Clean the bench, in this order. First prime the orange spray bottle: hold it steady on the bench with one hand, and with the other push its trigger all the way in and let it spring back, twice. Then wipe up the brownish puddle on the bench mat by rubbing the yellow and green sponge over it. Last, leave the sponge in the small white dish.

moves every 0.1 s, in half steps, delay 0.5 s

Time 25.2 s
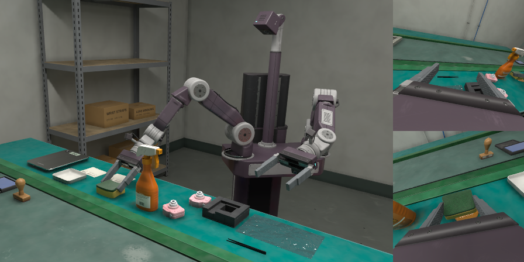C514 R423639557450559436421500562081e500553616 L559603501426531441438500578110e627556597

R531498524
R544498502
R547498482
R546500470
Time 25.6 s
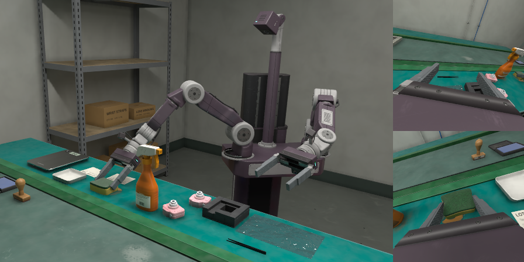C514 R417639563450559436421500561080e496556619 L559603501426531441438500578110e627556597

R541500469
R514498474
R486500484
R465500503
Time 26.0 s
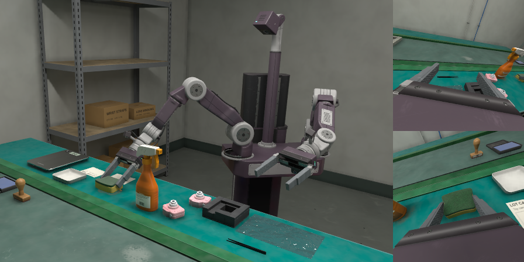C514 R423639566449558437422500562080e499553621 L559603501426531441438500578110e627556597

R457500520
R456500530
R455498534
R457498531
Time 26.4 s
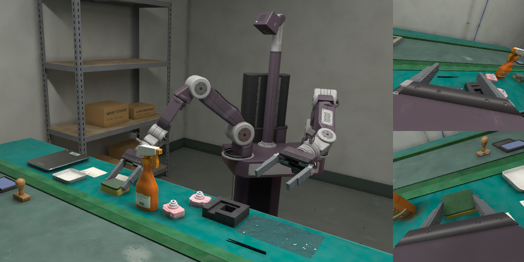C514 R427639560449559437422500562081e502550617 L559603501426531441438500578110e627556597

R462498527
R471498522
R479498517
R488498511
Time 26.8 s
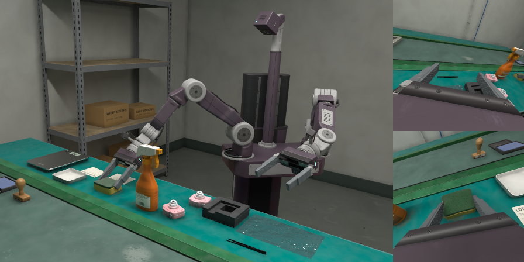C514 R418639565450559436421500562080e497555620 L559603501426531441438500578110e627556597

hold
hold
hold
R487476506
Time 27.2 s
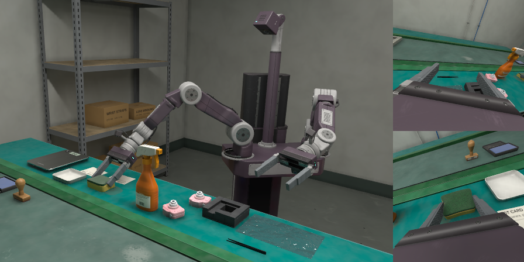C514 R411639569450559436421500562080e494558622 L559603501426531441438500578110e627556597

R470456514500502502500
R448450527497504504500
R426456536495506505500
R411468544493506505500
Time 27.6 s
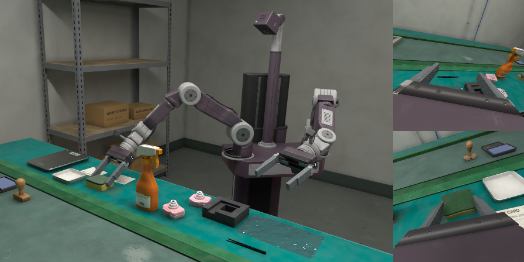C514 R411639570450559436421500562080e494559623 L559603501426531441438500578110e627556597

R407478544491508507500
R414486541491508509500
R422492536493506507500
R439500530495506505500
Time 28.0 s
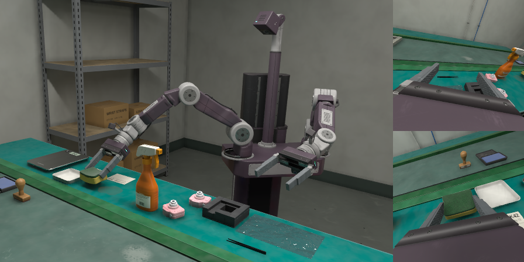C514 R402631574448557437423500563080e493559625 L559603501426531441438500578110e627556597

R461506521
R481504509
hold
hold
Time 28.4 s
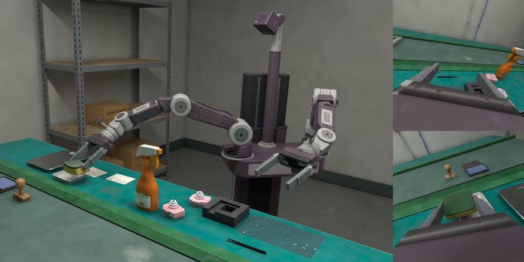C514 R382628583443552436426500567080e483577630 L559603501426531441438500578110e627556597

R502496500
hold
hold
R504506503502502498500
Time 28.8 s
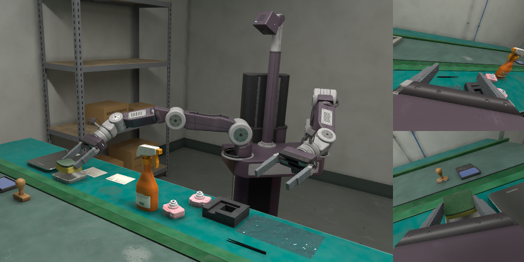C514 R376629586441550437427500568080e480588631 L559603501426531441438500578110e627556597

R506516503505504497500
R506522501
R504524501502502498500
R504522503
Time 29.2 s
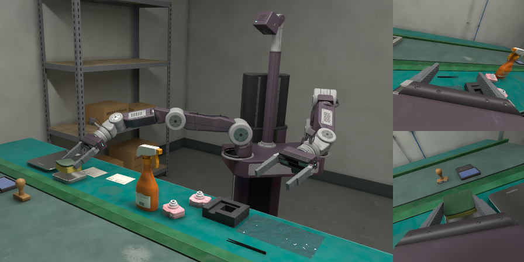C514 R376629586441550437427500568080e480588631 L559603501426531441438500578110e627556597

R502514502
R502504502
hold
hold
